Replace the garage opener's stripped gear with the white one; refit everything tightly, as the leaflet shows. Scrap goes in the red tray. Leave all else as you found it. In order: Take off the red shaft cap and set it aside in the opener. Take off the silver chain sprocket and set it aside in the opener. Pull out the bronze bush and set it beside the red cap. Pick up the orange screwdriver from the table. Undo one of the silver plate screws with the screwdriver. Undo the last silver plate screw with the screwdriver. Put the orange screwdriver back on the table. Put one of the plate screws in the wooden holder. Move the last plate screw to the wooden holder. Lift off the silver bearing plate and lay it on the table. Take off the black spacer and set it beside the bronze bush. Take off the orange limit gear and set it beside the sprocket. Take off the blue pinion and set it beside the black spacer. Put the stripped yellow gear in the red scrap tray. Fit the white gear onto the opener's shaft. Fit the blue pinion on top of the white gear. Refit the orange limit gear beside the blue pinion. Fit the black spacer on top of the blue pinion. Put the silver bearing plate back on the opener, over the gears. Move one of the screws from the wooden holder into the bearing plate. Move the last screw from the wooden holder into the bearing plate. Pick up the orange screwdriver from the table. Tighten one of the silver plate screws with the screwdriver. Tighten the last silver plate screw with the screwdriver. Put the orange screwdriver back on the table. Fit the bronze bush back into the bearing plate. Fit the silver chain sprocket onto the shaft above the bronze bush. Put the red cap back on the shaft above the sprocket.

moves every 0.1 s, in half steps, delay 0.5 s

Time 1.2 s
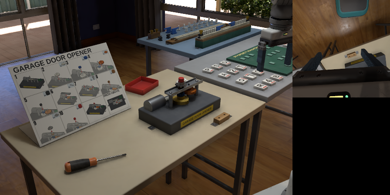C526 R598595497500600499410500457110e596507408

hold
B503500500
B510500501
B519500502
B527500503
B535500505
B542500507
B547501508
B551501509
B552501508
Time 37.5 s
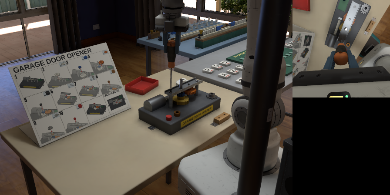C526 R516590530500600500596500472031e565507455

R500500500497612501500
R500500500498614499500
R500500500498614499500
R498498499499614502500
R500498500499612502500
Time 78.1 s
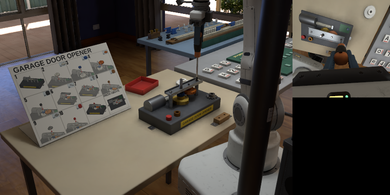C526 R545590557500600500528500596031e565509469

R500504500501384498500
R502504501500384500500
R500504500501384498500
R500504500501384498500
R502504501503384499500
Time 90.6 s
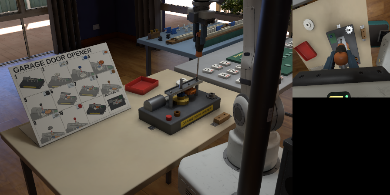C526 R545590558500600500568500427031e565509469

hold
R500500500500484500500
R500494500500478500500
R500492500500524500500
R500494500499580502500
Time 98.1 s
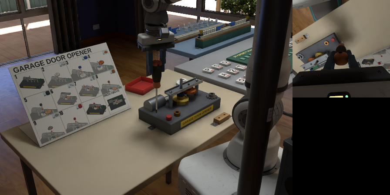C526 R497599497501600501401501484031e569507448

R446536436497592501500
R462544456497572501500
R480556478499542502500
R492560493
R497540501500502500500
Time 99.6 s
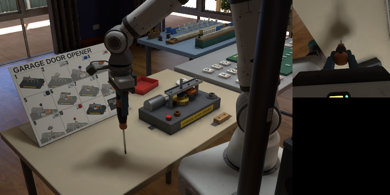C526 R474619470500600500461500592031e550509452

R456516480
R446520477
R441528474
R436538471
R434546470
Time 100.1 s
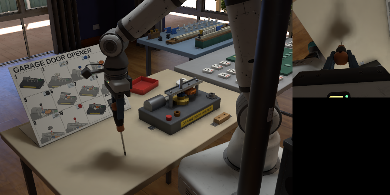C526 R469621468500600500461500592032e545510452

R433550472
R438558475
R445564476
R454568479
R462570481
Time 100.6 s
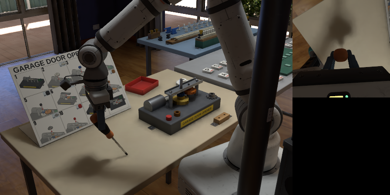C526 R453629461500600500461500592032e529516452

R472566489
R479558493
R487546495
R493536496
R498526499
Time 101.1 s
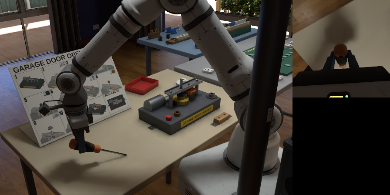C526 R439646455500600500461500592032e510527450

R500520500
R500512500
hold
hold
R501498498500500500518
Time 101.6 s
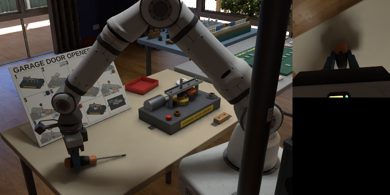C526 R436658454500600500461500592032e502533450

hold
hold
hold
hold
hold
hold
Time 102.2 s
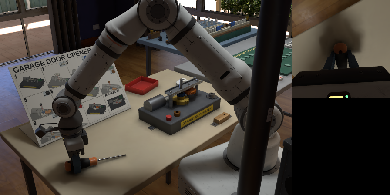C526 R436659453500600500461500592036e502534450

hold
R500464500
R503430504500498500471
R517428514500490500500
R534452530500480500500
R556468552500470500500
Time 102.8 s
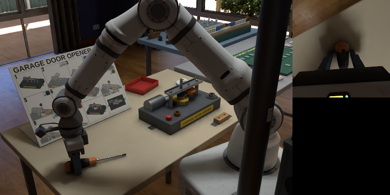C526 R436659453500600500461500592050e502534450

R574474568500464500500
R583480578500462500500
R583484578501460498500
R584484576501460498500
R582480575501460498500
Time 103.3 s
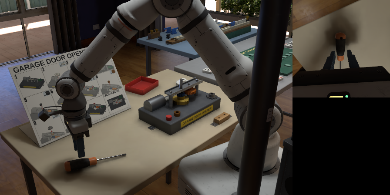C526 R443645460500600500449500586024e513525453

R581476577503460499500
R581474577503460499500
R581470577501462498500
R579468576501462498500
R577466575501460498500
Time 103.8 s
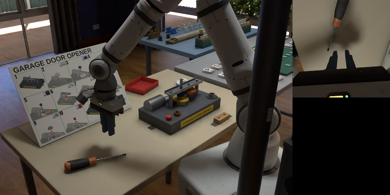C526 R465640480500600499421500562021e529516460

R579464576501460498500
R579464576503460499500
R578464578503460499500
R578466578501460498500
R578470578501460498500
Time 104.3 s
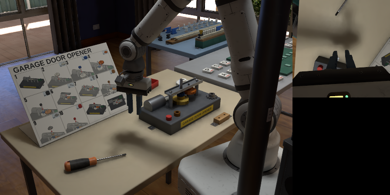C526 R486632500500600499405500530021e545511463

R580474579501462498500
R579476580503462499500
R581482581501460498500
R580486583502460497500
R580494583502460497500
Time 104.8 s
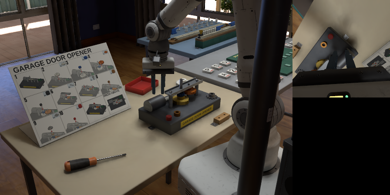C526 R507623520499600499400499493021e557509463

R580502583503460499500
R578514582501462498500
R572524576501464498500
R551534556501470498500
R532538534501478498500
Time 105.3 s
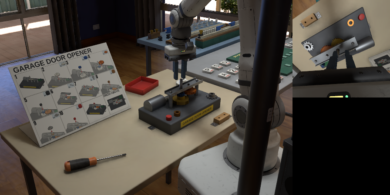C526 R529619541500600499409500458021e561510469

R513524514503488499500
hold
R500500500
R499500502
R499502502
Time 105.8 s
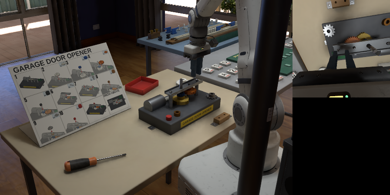C526 R545626557500600499425499434021e562513482

R500512500
R500524500500500500487
R500520500
R500508500
hold
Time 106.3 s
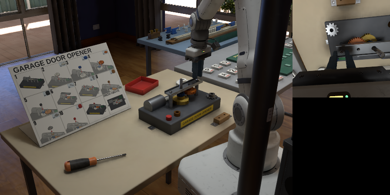C526 R545627557500600500427500432021e562514483

R500500500500500500496
hold
hold
R500500500500500500504
hold
